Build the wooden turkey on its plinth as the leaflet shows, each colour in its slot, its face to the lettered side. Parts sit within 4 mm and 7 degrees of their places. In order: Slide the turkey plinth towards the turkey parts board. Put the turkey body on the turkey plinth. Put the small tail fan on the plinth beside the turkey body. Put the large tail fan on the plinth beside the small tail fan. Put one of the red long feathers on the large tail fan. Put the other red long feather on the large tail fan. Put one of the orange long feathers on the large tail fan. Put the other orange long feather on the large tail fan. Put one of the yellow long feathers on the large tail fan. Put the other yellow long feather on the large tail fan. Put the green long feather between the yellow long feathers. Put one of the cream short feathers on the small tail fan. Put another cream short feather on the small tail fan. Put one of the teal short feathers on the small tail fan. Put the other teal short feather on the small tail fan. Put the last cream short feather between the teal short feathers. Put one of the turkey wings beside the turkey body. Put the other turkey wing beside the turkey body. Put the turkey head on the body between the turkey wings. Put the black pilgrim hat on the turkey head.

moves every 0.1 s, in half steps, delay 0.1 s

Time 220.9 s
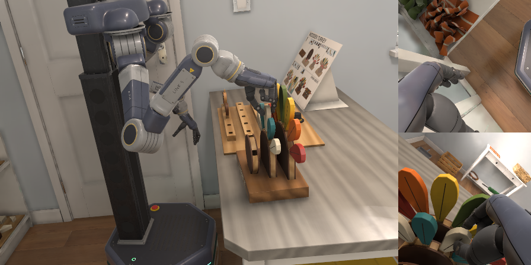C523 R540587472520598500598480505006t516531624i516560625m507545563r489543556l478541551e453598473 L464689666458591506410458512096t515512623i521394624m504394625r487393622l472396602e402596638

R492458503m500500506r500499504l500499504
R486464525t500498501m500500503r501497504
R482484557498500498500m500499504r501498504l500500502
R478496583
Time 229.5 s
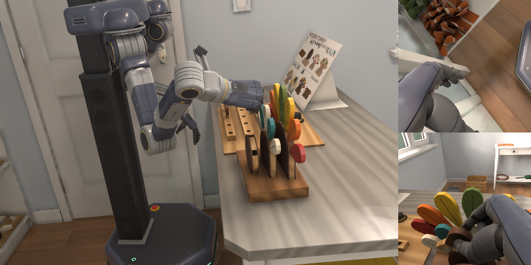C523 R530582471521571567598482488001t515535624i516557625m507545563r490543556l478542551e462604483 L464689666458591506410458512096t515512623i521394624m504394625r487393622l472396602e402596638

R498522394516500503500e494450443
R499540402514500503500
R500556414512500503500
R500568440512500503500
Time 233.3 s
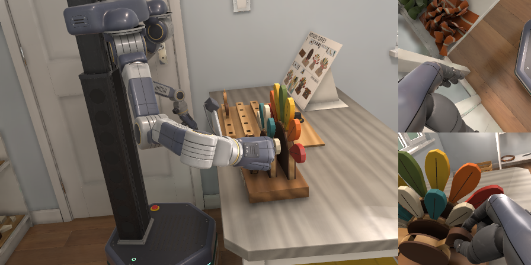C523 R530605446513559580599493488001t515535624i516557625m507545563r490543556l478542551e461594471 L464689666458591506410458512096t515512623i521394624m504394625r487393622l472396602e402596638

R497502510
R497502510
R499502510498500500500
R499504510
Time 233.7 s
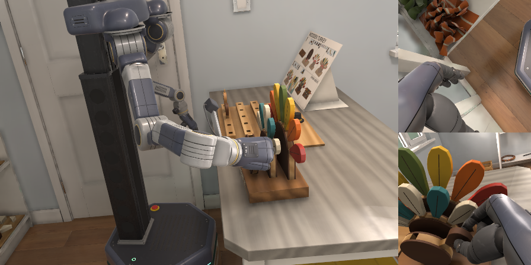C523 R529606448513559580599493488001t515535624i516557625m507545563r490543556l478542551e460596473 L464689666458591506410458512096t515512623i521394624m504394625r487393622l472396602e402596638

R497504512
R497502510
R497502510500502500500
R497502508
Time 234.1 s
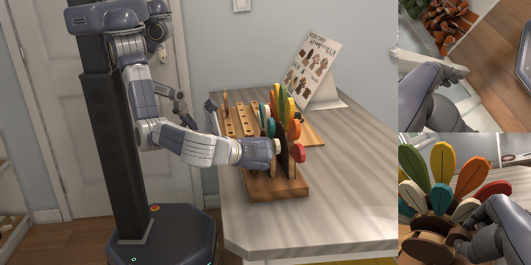C523 R529607450513560579599493488001t515535624i516557625m507545563r490543556l478542551e460598475 L464689666458591506410458512096t515512623i521394624m504394625r487393622l472396602e402596638

hold
hold
R500498504t501510497i501490497
R500500504t500504499i500497499
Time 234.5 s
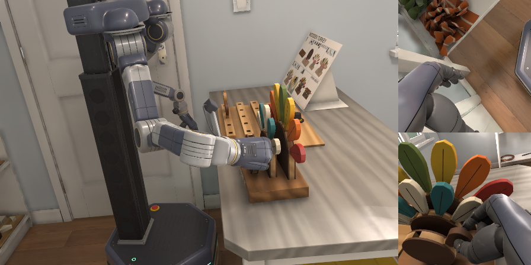C523 R529607450514560579599493488001t515535624i516557625m507545563r490543556l478542551e459599476 L464689666458591506410458512096t515512623i521394624m504394625r487393622l472396602e402596638

Rt500499500i500501500
R498498502t500498500i500502500
R498496498t500496500i500503500
R497492492t500496500i499504500
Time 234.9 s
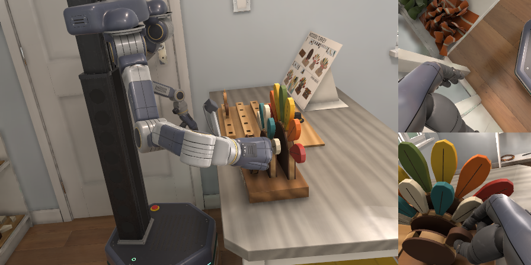C523 R529607451514560579599493488003t515533624i516559626m507545563r490543556l478542551e459599476 L464689666458591506410458512096t515512623i521394624m504394625r487393622l472396602e402596638

R496486478t500490500i499510500m500499505r500498504l501498503
R494476466t500492500m500499504r500499503l500499503
R490458469496500498500m500499507r500498506l500498505
R487442487494500498500m500500504l500499503
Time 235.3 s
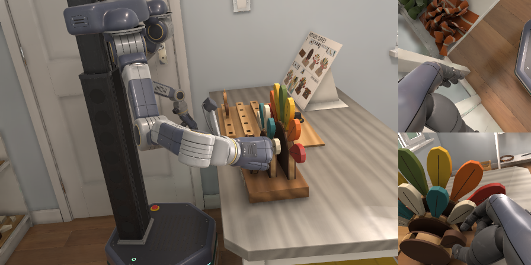C523 R529604446514560579599493488016t515525624i515568626m507544566r490542559l478541553e460595472 L464689666458591506410458512096t515512623i521394624m504394625r487393622l472396602e402596638

R486430523492502497500i500501500m500501504r500500504e488506501
R488426557490502497500m500500502r500500502l501500502e483526517
R494440584488502497500m499500502r500500502e476536528
R499458600488502495500m499500502r500500502e479542539
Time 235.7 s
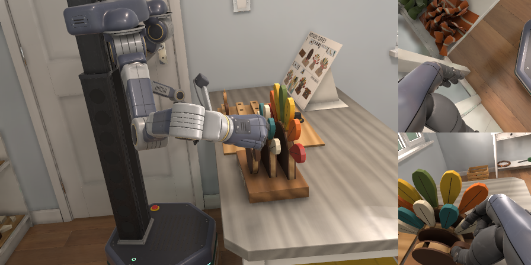C523 R526590449516564575599491487019t515523624i515570626m507544571r490541563l478540557e458595472 L464689665458591506410458512096t515512623i521394624m504394625r487393622l472396602e402596638

R502474608488500495500m500500502r500500502l500500502e487544547
R504484613488500495500m500500502r500499501
R506492613488502495500r500499501
R508498611486502495500
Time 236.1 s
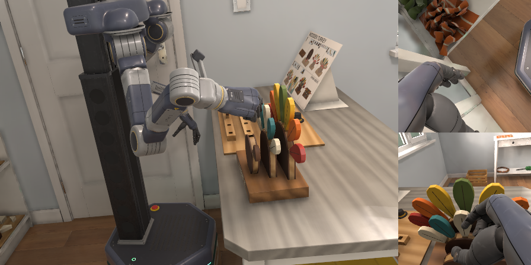C523 R527584472519571568598486487019t515523624i515571626m506544573r490541566l479539559e455605482 L464689666458591506410458512096t515512623i521394624m504394625r487393622l472396602e402596638

R508504609486502495500
R508510609486502495500
R510514609486502495500
R512518607486502495500
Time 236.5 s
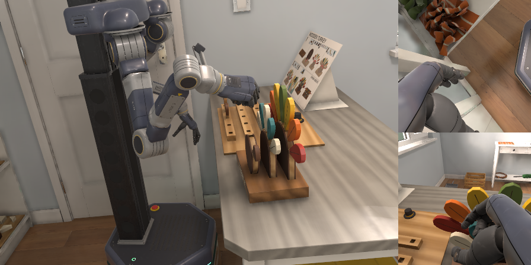C523 R529586496523577560597481486019t515523624i515571626m506544574r490540566l478540560e453613495 L464689666458591506410458512096t515512623i521394624m504394625r487393622l472396602e402596638

R512524607486502495500
R510528607484502495500
R506530605484502495500
R504530605486502495500
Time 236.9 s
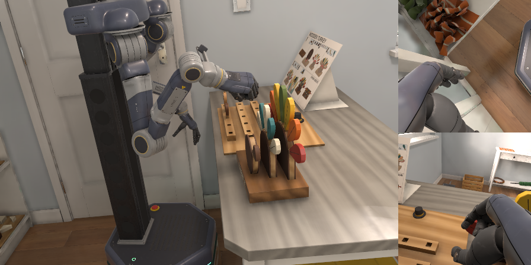C523 R533591519527582550596477487019t515523624i515571626m506544574r490540566l478540560e449618509 L464689666458591506410458512096t515512623i521394624m504394625r487393622l472396602e402596638

R498532604486502495500
R490532604486502495500
R481530601486502495500
R471526600486502495500
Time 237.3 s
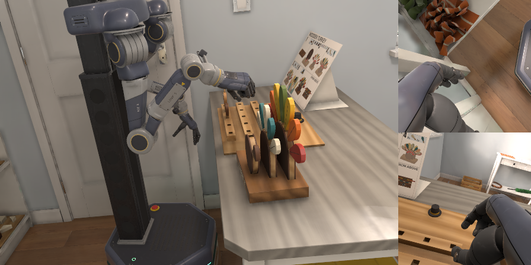C523 R533598543530586541595472489019t515523624i515571626m506544574r490540566l478540560e440620522 L464689666458591506410458512096t515512623i521394624m504394625r487393622l472396602e402596638

R463524598486504495500
R457524595488504495500
R453526591488502497500e453490511
R454528583490502497500e466492506
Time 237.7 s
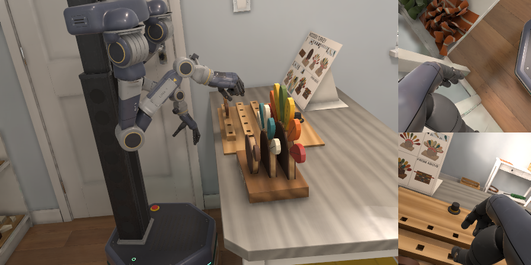C523 R525604564534589531594468490019t515523624i515571626m506544574r490540566l478540560e428618528 L464689666458591506410458512096t515512623i521394624m504394625r487393622l472396602e402596638

R467526562492502497500
R481524539494500498500
R493514518
hold
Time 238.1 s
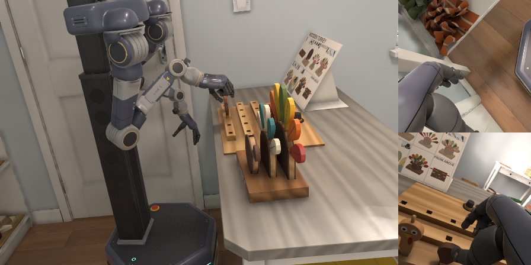C523 R518610579536590525593465491019t515523624i515571626m506544574r490540566l479540560e423617528 L464689666458591506410458512096t515512623i521394624m504394625r487393622l472396602e402596638

hold
R500500496
hold
R500502498t500504500i500494500
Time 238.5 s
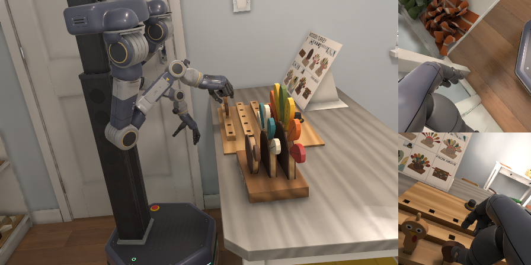C523 R518610579536590525593465491019t515523624i515571626m506544574r490540566l478540560e422617528 L464689666458591506410458512096t515512623i521394624m504394625r487393622l472396602e402596638

R500514496t500505500
R498528494i500493499
R498534496t500504500i500493499
R498534498t500504500
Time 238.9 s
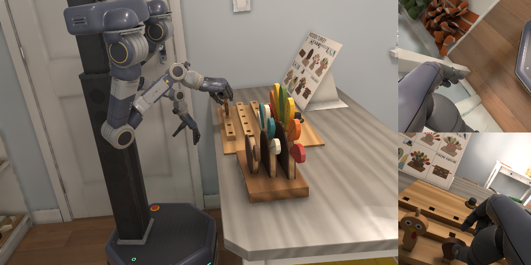C523 R518614579536590525593465491012t515527624i515565626m506544574r490540566l479540560e418616529 L464689666458591506410458512096t515512623i521394624m504394625r487393622l472396602e402596638

R498524498t500504500i500496500
R500514498502502500500t500504500i500496500
Rt500504500
Rt500502500
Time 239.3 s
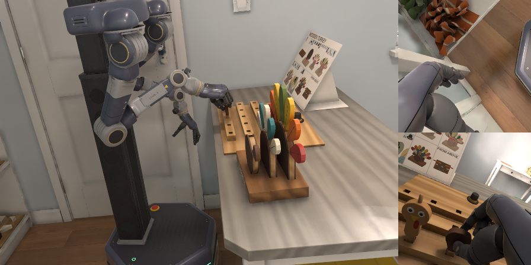C523 R518619579536590526593465491004t515532624i516559625m506544574r490540566l478540560e412613530 L464689666458591506410458512096t515512623i521394624m504394625r487393622l472396602e402596638

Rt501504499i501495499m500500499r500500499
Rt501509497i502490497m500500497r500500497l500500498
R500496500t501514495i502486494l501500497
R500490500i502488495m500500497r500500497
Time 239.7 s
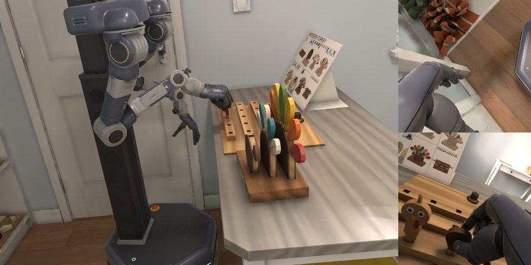C523 R518619579536590526593465490002t515533624i516557625m506544573r490540565l478540559e412613530 L464689666458591506410458512096t515512623i521394624m504394625r487393622l472396602e402596638

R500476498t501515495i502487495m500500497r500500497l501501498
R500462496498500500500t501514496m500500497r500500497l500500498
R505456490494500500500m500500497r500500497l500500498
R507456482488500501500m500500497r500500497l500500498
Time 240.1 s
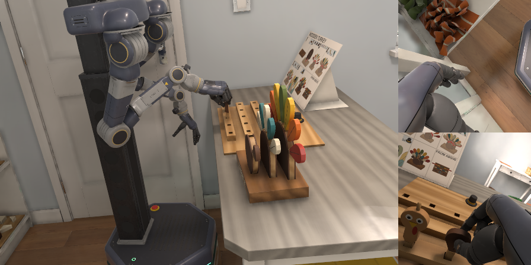C523 R517614579536590525593465490001t515534624i516557625m506544569r490540561l479540556e417615530 L464689666458591506410458512096t515512623i521394624m504394625r487393622l472396602e402596638

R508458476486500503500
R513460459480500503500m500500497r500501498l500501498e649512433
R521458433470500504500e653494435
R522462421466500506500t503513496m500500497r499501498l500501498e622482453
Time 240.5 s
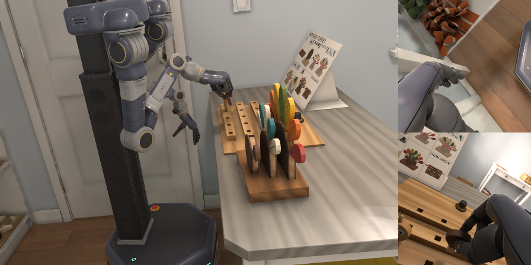C523 R520605572535592514594465494001t514534624i516556625m506544566r491540558l479540553e441620520 L464689666458591506410458512096t515512623i521394624m504394625r487393622l472396602e402596638

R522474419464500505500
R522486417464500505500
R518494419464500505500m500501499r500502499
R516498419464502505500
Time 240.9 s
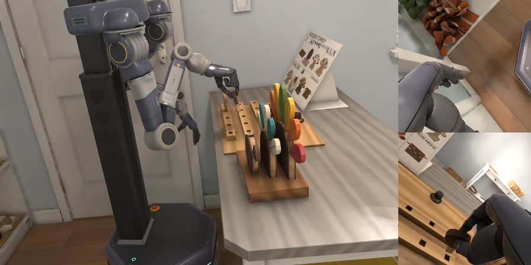C523 R525599554531594489595469503001t515534624i516556625m506544563r490541556l478541552e459616512 L464689666458591506410458512096t515512623i521394624m504394625r487393622l472396602e402596638

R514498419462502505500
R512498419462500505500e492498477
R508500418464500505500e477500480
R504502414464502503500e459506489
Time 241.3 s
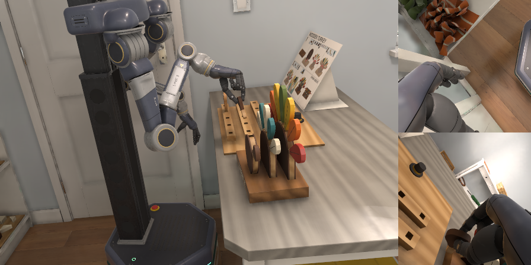C523 R528599535527589463596475511001t515534624i516556625m506545563r490543556l478541551e459616507 L464689666458591506410458512096t515512623i521394624m504394625r487393622l472396602e402596638

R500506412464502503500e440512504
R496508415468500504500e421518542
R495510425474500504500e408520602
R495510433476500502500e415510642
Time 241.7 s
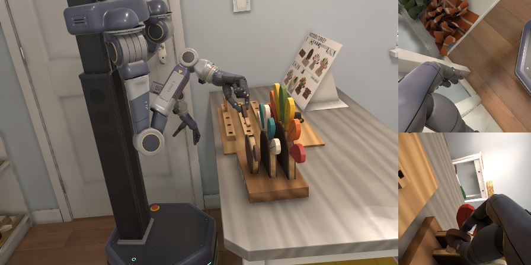C523 R528600515524577441597482516001t515534624i516556625m506545563r490543556l478541551e446618510 L464689666458591506410458512096t515512623i521394624m504394625r487393622l472396602e402596638

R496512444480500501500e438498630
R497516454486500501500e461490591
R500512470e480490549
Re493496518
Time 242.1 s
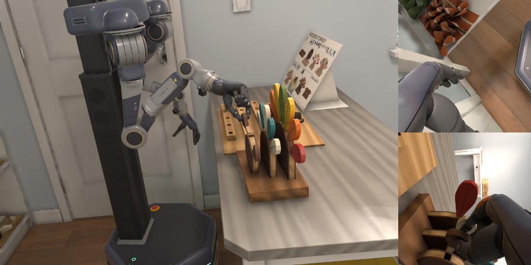C523 R527602502522568430597487518001t515534624i516556625m506545563r490543556l478541551e433619535 L464689666458591506410458512096t515512623i521394624m504394625r487393622l472396602e402596638

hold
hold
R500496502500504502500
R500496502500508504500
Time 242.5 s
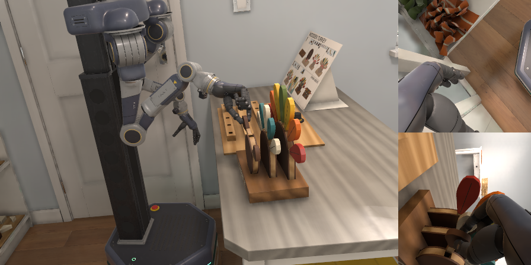C523 R527603500522568430597487518001t515534624i516556625m506545563r490543556l478541551e432618537 L464689666458591506410458512096t515512623i521394624m504394625r487393622l472396602e402596638

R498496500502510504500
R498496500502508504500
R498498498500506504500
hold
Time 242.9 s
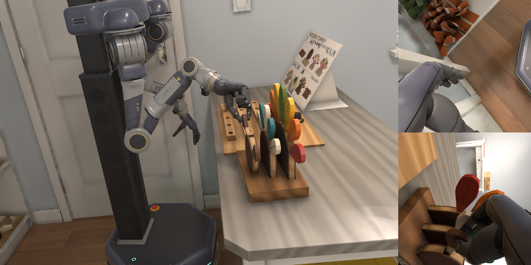C523 R527602501516568429599489512001t515534624i516556625m506545563r490543556l478541551e438620522 L464689666458591506410458512096t515512623i521394624m504394625r487393622l472396602e402596638

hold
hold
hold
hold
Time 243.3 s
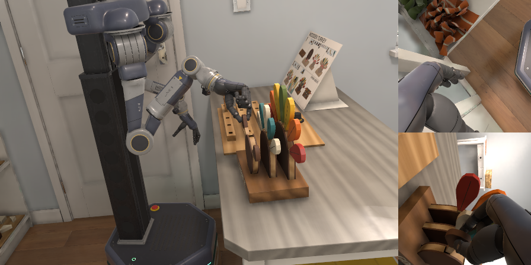C523 R527602500515568428599490511001t515534624i516556625m506545563r490543556l478541551e440619519 L464689666458591506410458512096t515512623i521394624m504394625r487393622l472396602e402596638

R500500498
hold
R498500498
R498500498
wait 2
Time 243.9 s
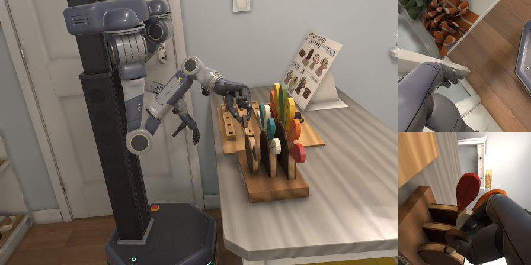C523 R527602500515568428599490511001t515534624i516556625m506545563r490543556l478541551e439619519 L464689666458591506410458512096t515512623i521394624m504394625r487393622l472396602e402596638

hold
R498500498502500500500
R498500496
R499502492
R499504492
R499504492
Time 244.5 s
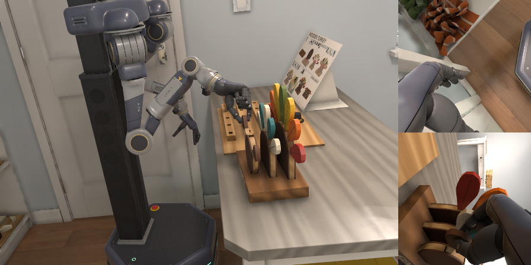C523 R527602499515569429599490511001t515534624i516556625m506545563r490543556l478541551e439619520 L464689666458591506410458512096t515512623i521394624m504394625r487393622l472396602e402596638

R500502494
hold
hold
hold
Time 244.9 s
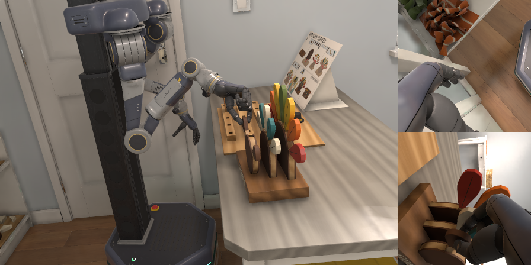C523 R527603498514569429599490511001t515534624i516556625m506545563r490543556l478541551e438620523 L464689666458591506410458512096t515512623i521394624m504394625r487393622l472396602e402596638

R498500498
R498502496
R499504492
R499506492498498500500
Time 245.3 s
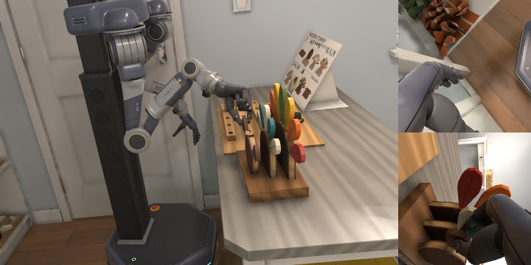C523 R527603497515569429599490511001t515534624i516556625m506545563r490543556l478541551e437620524 L464689666458591506410458512096t515512623i521394624m504394625r487393622l472396602e402596638

R499506492
R501504492
R501504492
R499504490
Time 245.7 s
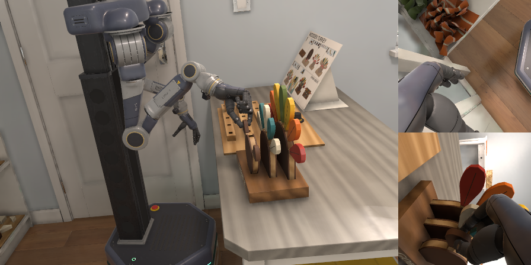C523 R527605496515568429599490512001t515534624i516556625m506545563r490543556l478541551e435619530 L464689666458591506410458512096t515512623i521394624m504394625r487393622l472396602e402596638

R499506492498500500500
R499506492
R498504494
hold
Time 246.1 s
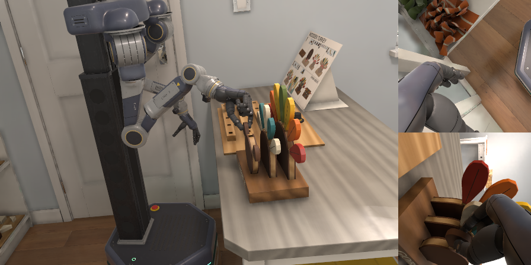C523 R527606494515568428599491512001t515534624i516556625m506545563r490543556l478541551e434619534 L464689666458591506410458512096t515512623i521394624m504394625r487393622l472396602e402596638

hold
hold
R500500498t501507498i501494498
Rt500501500i500499500
Rt500498500i500501500
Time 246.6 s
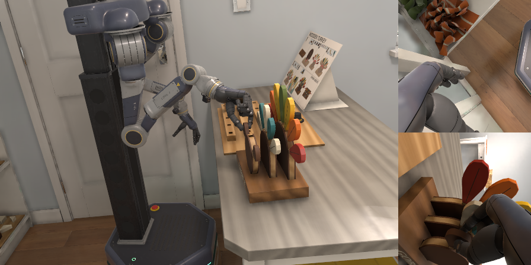C523 R527606494515568428599490512002t515534624i516556625m506545563r490543556l478541551e434619534 L464689666458591506410458512096t515512623i521394624m504394625r487393622l472396602e402596638

R498500500t500497500i500503500
R498498504t500496500i499504500
R497494510t500493500i499509500m500500502r500499502l500499502
R494488522t500493500i499510500m500498506r500497503l500499504e502500498
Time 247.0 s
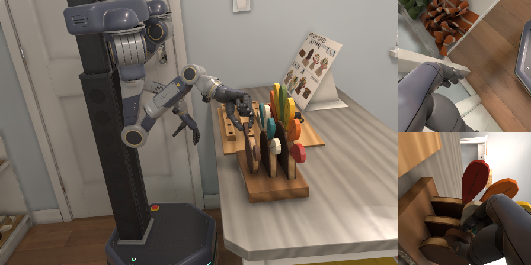C523 R527606494515568428599491512006t515531624i516559625m506545563r490543556l478541551e434619534 L464689666458591506410458512096t515512623i521394624m504394625r487393622l472396602e402596638

R494480534502500498500i500508500m500499504r500498506l500499503e508502478
R493478544508500499500t500497500m500499507r500499504l501499505e526506416
R494482550514500499500e554500362
R494484552518500499500m500500505r500500502l501499504
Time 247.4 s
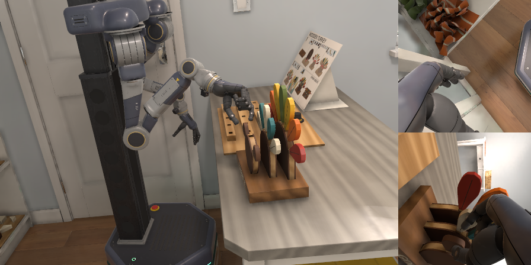C523 R526602501516569430599489512017t515524624i515570625m506544568r490540561l478540556e437619526 L464689666458591506410458512096t515512623i521394624m504394625r487393622l472396602e402596638

R497482566526500500500r500500502l500500502
R498482582532500498500m500500502r500500502
R500484588536500499500r500500502
R498486586536500499500r500500502
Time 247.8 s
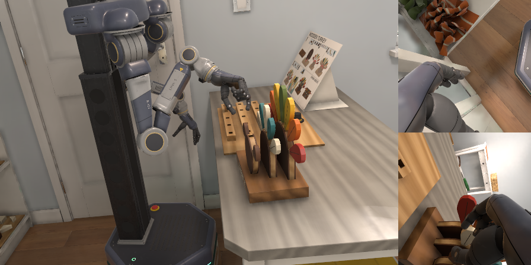C523 R526599516517581443599486510019t515523624i515570625m507544573r490540564l478539559e454616505 L464689666458591506410458512096t515512623i521394624m504394625r487393622l472396602e402596638

R496488582536500499500
R495490576536500499500
R493492574536500499500
R491492574536500497500
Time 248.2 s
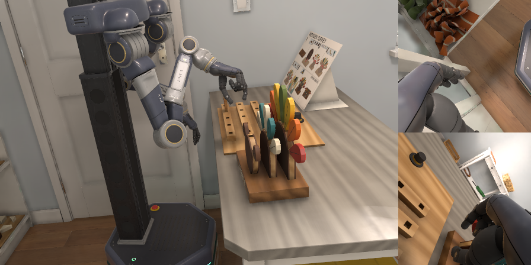C523 R525597536518593467598483505018t515523624i515570625m507543574r490540566l478539559e468613507 L464689666458591506410458512096t515512623i521394624m504394625r487393622l472396602e402596638

R491492574538500497500
R489492573538500499500
R489494573536500499500
R489494573536500497500
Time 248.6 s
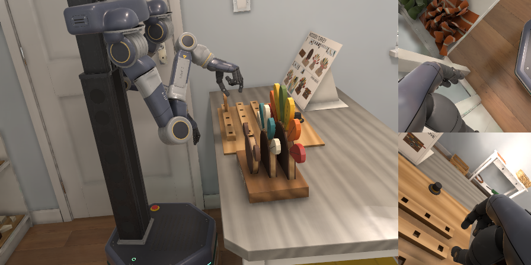C523 R524595553520598495598480500018t515523624i515570625m507543574r490540566l478539559e471613513 L464689666458591506410458512096t515512623i521394624m504394625r487393622l472396602e402596638

R487496573536500497500
R487498575536500497500
R486504579536500497500e475510512
R484510583536498497500e469512510
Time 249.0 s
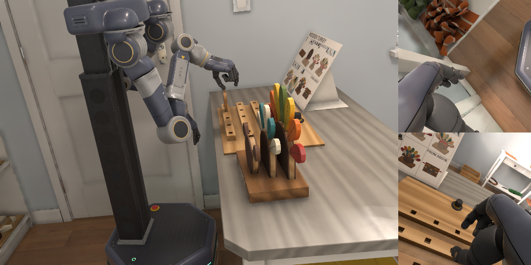C523 R521595571522595521598479494018t515523624i515570625m507543574r490540566l478539559e469614518 L464689666458591506410458512096t515512623i521394624m504394625r487393622l472396602e402596638

R484520583534498496500e455516509
R486528581532500498500e445516508
R489530563524500498500e448512504
R493528540516500497500e454510499
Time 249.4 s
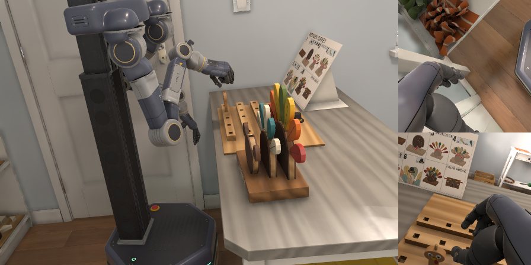C523 R519598591523586545597479489018t515523624i515570625m507543574r490540566l478539559e460617521 L464689666458591506410458512096t515512623i521394624m504394625r487393622l472396602e402596638

R497518518
R498506504504500500500
hold
hold
